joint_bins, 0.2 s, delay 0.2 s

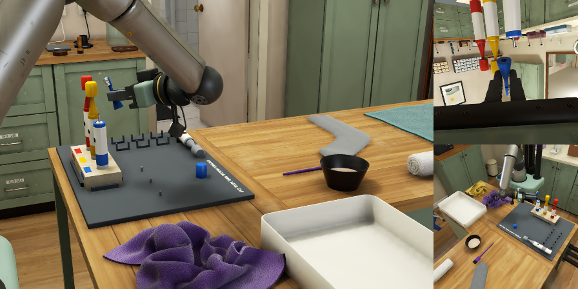R joints -33 36 -12 99 75 97 42, 388 390 216, -62 76 -21, -77 -63 0, 11. Torso joints 508. Base. Camera 142 -773 524, 36 87 -34, 92 -38 0

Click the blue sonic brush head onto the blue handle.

128 122 131 153 156 124 113 1 128 128 128 128
